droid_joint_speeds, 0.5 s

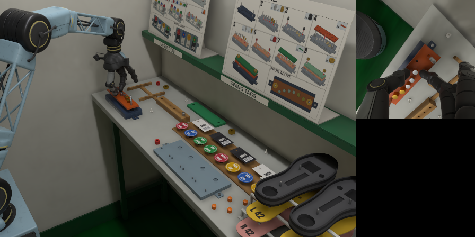R joints -22 29 9 81 -5 70 0, 701 340 75, 0 0 -100, 85 53 0, 21, tips 0 -25 176, 30 110 169, 0 19 178, -30 109 169. Torso joints 258. Base. Camera 68 -1015 783, 50 70 -51, 81 -58 -1

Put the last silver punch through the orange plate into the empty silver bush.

[0.00, 0.00, 0.00, 0.00, 0.00, 0.01, 0.00, 0.86, 0.000, 0.005, 0.000, 0.000, 0.017, -0.014, 0.000, 0.003, 0.000, 0.000, 0.025, -0.019, 0.000, 0.000, 0.000, 0.000]
